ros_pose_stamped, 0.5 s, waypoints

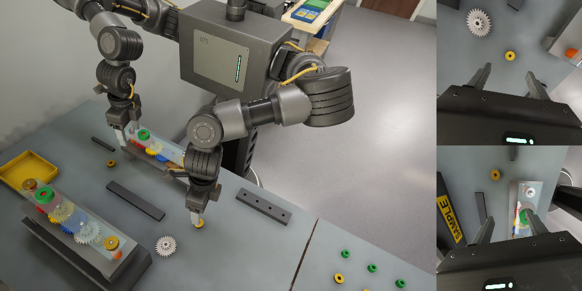R 491 -92 159, 0 0 -100, -96 -28 0, 66. L 552 221 107, 0 0 -100, -97 -23 0, 74. Base. Camera 880 427 774, -60 -32 -73, -53 84 7
right_pose: {position: {x: 0.4912, y: -0.0924, z: 0.1587}, orientation: {x: -0.799, y: 0.601, z: -0.002, w: 0.000}}
right_gripper: {position: 0.0662}
left_pose: {position: {x: 0.5521, y: 0.2213, z: 0.1071}, orientation: {x: -0.785, y: 0.620, z: 0.001, w: 0.001}}
left_gripper: {position: 0.0744}
base: {forward: 0.0000, left: 0.0000, turn_left: 0.000}

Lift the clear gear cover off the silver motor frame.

right_pose: {position: {x: 0.4452, y: -0.0232, z: 0.1485}, orientation: {x: -0.718, y: 0.696, z: 0.001, w: 0.001}}
left_pose: {position: {x: 0.5515, y: 0.2242, z: 0.1492}, orientation: {x: -0.719, y: 0.695, z: 0.001, w: 0.001}}
